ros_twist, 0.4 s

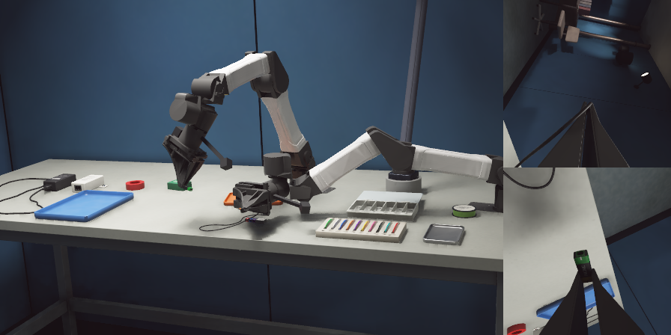R 520 -386 117, 26 -48 -84, 97 10 24, 11. L 535 -183 79, 100 -10 0, -1 -1 100, 3. Camera 1815 688 527, -81 -54 -22, -54 84 -5

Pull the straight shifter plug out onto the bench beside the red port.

right_twist: {linear: {x: 0.000, y: 0.000, z: 0.000}, angular: {x: 0.00, y: 0.00, z: 0.00}}
right_gripper: {position: 0.006}
left_twist: {linear: {x: -0.041, y: -0.038, z: -0.051}, angular: {x: 0.09, y: 0.48, z: -0.38}}
left_gripper: {position: 0.000}
